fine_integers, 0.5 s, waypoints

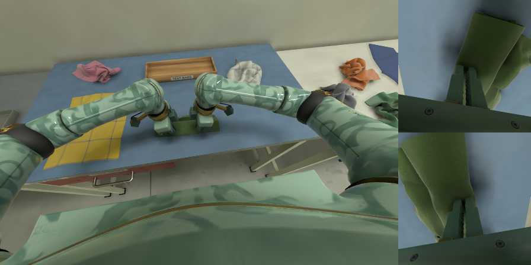R 402 -48 892, 1 17 -98, -100 -1 -1, 6. L 403 55 891, 0 -18 -98, 100 0 0, 6. Base. Camera 126 -10 1365, 47 -7 -88, -15 -99 0
40236,-4849,89197,-21355,21170,1765,559,40320,5520,89123,21342,21245,-1920,598,0,0,0

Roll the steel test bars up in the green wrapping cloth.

40375,-4857,88878,-21344,21163,1765,780,40445,5513,88882,21344,21259,-1929,800,0,0,2
